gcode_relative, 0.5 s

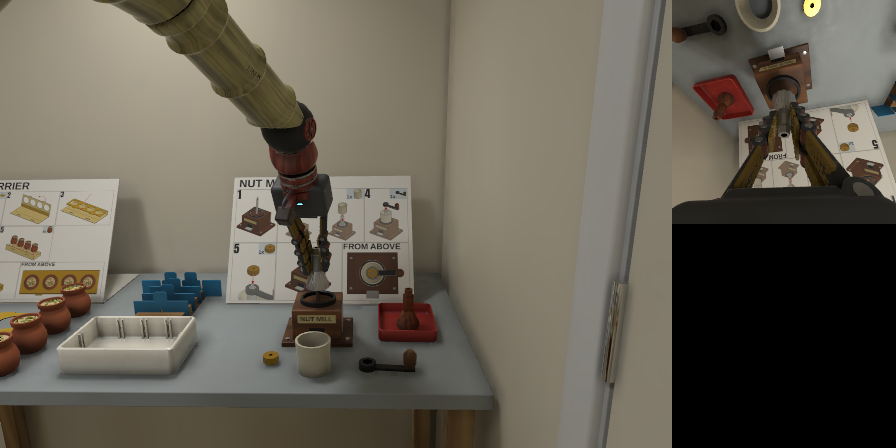R 762 -43 152, 41 3 -91, -8 100 -1, 19. Camera -50 -372 444, 91 32 -25, 33 -94 -2

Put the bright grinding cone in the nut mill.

G91 G1 X0.2 Y0.0 Z-11.6 A0.2 B0.0 C-1.5 S9.6
